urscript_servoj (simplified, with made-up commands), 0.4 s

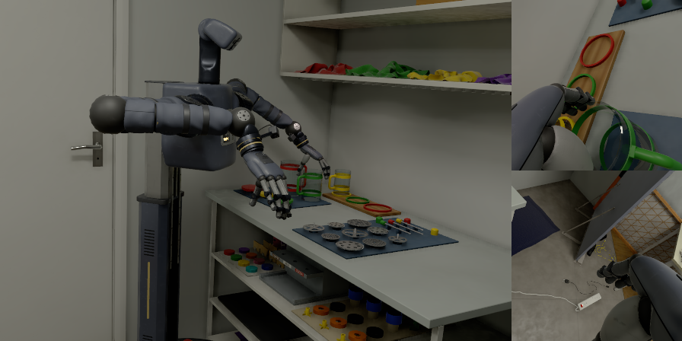R joints 69 101 -68 133 -120 73 -112, 399 -440 240, 0 0 -100, 87 -50 0, 96, tips 15 -12 123, 21 106 124, 4 106 125, -13 107 122, -28 104 102. L joints 63 116 -96 96 132 -27 -48, 296 639 120, 0 0 -100, -100 0 0, 96, tips 15 16 121, 21 -109 123, 4 -110 123, -13 -110 120, -28 -108 100. Torso joints 720. Base. Camera 725 -1649 565, -28 94 -19, 95 30 5
right: servoj([1.2023, 1.7641, -1.1840, 2.3257, -2.0962, 1.2703, -1.9462])
right: rq_move(0)
right: set_thumb([0.015, -0.012, 0.123])
right: set_index([0.021, 0.106, 0.124])
right: set_middle([0.004, 0.106, 0.125])
right: set_ring([-0.013, 0.107, 0.122])
right: set_little([-0.028, 0.104, 0.102])
left: servoj([1.0918, 2.0235, -1.6833, 1.6773, 2.2976, -0.4702, -0.8355])
left: rq_move(0)
left: set_thumb([0.015, 0.016, 0.121])
left: set_index([0.021, -0.109, 0.123])
left: set_middle([0.004, -0.110, 0.123])
left: set_ring([-0.013, -0.110, 0.120])
left: set_little([-0.028, -0.108, 0.100])
set_torso([0.720])
set_base([0.000, 0.000, 0.0000])

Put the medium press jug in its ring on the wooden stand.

left: rq_move(6)
left: set_thumb([0.015, 0.014, 0.123])
left: set_index([0.021, -0.098, 0.125])
left: set_middle([0.004, -0.095, 0.126])
left: set_ring([-0.013, -0.094, 0.122])
left: set_little([-0.028, -0.097, 0.106])
